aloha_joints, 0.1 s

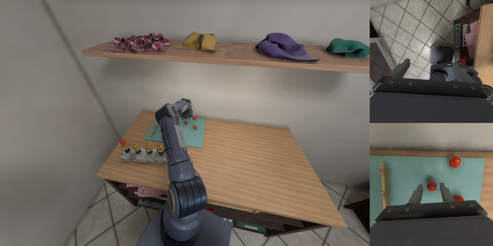R joints 42 60 -56 50 49 48 -17, 349 -800 866, 12 -32 -94, -93 -37 0, 45. L joints -12 3 6 77 -20 105 13, 370 245 1285, 0 0 -100, 0 -100 0, 110. Torso joints 557. Base. Head -64 43. Camera 8 -76 1576, 32 -65 -69, -90 -44 0
[-0.207, 0.046, 0.097, 1.351, -0.350, 1.837, 0.227, 1.00, 0.736, 1.049, -0.983, 0.879, 0.860, 0.833, -0.288, 0.41, 0.557, 0.000, 0.000, 0.000, -1.119, 0.756]

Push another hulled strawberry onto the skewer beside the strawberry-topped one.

[-0.207, 0.046, 0.097, 1.351, -0.350, 1.838, 0.227, 1.00, 0.757, 1.090, -0.956, 0.872, 0.872, 0.793, -0.296, 0.41, 0.557, 0.000, 0.000, 0.000, -1.119, 0.756]
